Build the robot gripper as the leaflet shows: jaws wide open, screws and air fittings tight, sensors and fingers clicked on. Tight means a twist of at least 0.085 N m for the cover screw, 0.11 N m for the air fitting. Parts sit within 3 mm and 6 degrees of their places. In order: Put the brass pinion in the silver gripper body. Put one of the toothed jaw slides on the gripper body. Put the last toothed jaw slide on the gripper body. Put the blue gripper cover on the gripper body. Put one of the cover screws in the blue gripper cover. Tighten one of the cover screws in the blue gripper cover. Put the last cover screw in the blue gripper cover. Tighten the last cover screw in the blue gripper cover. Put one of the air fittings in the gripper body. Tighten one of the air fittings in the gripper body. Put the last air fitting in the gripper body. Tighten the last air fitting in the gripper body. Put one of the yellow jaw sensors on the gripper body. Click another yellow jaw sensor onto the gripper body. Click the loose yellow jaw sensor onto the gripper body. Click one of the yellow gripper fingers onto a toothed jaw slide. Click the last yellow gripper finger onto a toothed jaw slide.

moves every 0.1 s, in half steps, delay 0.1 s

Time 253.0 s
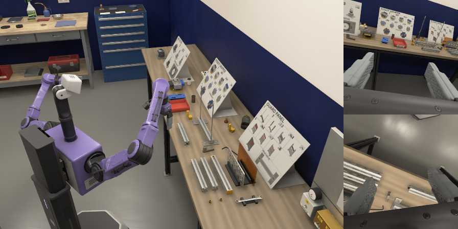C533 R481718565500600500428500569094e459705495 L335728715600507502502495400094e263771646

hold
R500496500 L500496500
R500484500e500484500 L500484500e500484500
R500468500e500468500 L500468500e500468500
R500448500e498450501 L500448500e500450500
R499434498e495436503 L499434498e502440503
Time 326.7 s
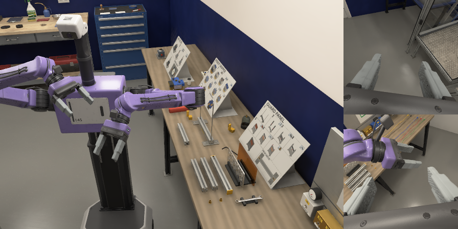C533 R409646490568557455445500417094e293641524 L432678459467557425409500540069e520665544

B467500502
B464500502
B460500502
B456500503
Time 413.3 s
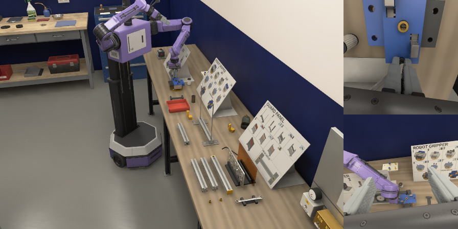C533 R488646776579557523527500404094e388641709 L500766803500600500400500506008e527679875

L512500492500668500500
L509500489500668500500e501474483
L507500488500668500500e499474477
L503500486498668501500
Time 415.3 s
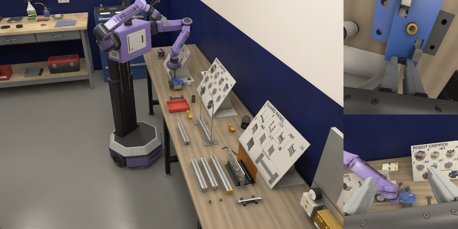C533 R488646776579557523527500404094e388641709 L499766802500600500406500466014e527680875

L507500500500588500500
L510500501500634500500
L513500498500656500500
L511500495500664500500
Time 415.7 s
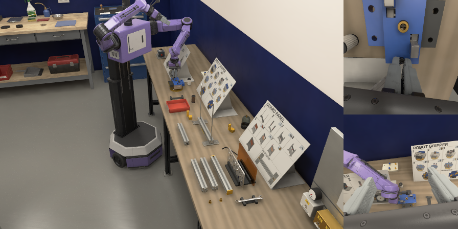C533 R488646776579557523527500404094e388641709 L500766803500600500400500506008e527679875

L512500492500668500500e500470486
L508500490500668500500e499474481
L507500488500668500500
L503500486500668500500
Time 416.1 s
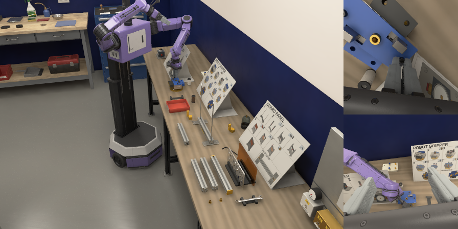C533 R488646776579557523527500404094e388641709 L502766802500600500441500581008e527674873

L501500487500660500500
L499500491500618500500
L498500494500570500500
hold
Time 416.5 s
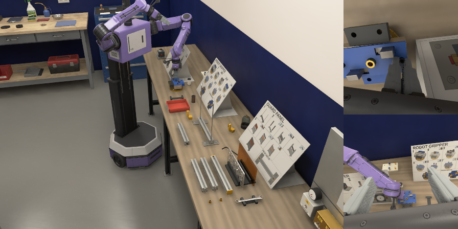C533 R488646776579557523527500404094e388641709 L503766800500600500510500600008e527669869

hold
hold
hold
L499500506500450500510
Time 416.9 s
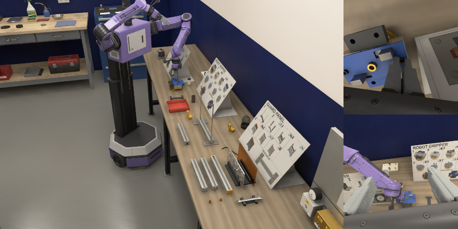C533 R488646776579557523527500404094e388641709 L503766799500600500523500597008e527669868

L498500508500400500506
L498500511500358500500
L496500512500342500500e503536529
L494500513500336500500
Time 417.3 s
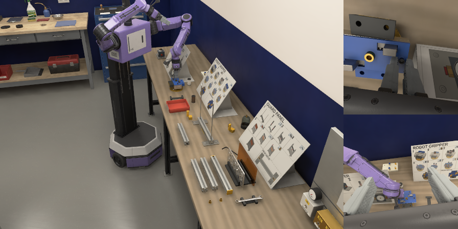C533 R488646776579557523527500404094e388641709 L502766800500600500485500599014e527670870

L491500511500334500500
L489500509500332500500
L487500506500332500500
L487500502500332500500
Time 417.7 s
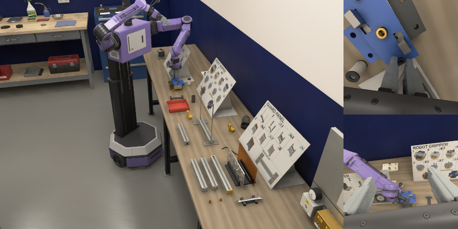C533 R488646776579557523527500404094e388641709 L501766802500600500409500542014e527676874

L487500499499340498500
L490500499500382500500
L496500501500438500486
L501500502500518500500e499504503
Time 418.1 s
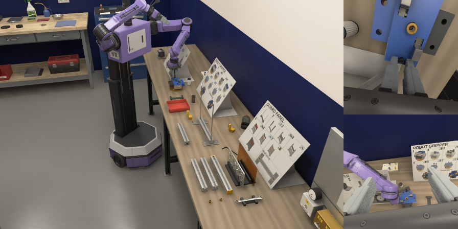C533 R488646776579557523527500404094e388641709 L499766802500600500406500466014e527680875

L507500500500586500500
L510500501500634500500
L513500498500658500500
L511500495500666500500
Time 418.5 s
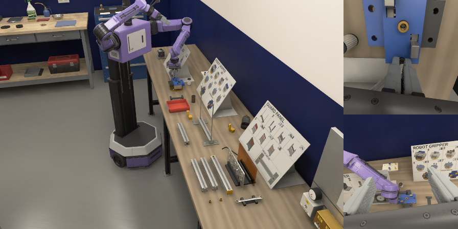C533 R488646776579557523527500404094e388641709 L500766803500600500400500506008e527679875

L512500492500668500500
L509500489500668500500
L507500488500668500500e499472477
L503500486500668500500
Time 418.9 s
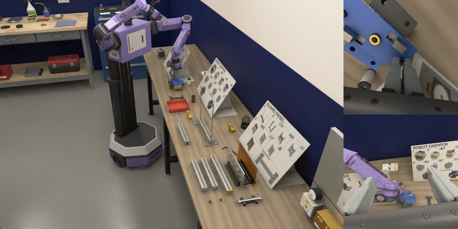C533 R488646776579557523527500404094e388641709 L502766802500600500442500581008e527674873

L501500487500660500500
L498500489500618500500
L498500494500562500510
L498500501500480500506
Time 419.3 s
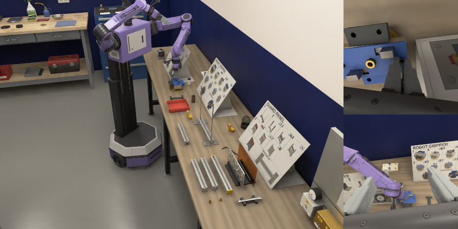C533 R488646776579557523527500404094e388641709 L503766800500600500515500599009e527669869

L500500507500412500500
L499500513500364500500
L497500514500344500500e502534528
L494500513500336500500
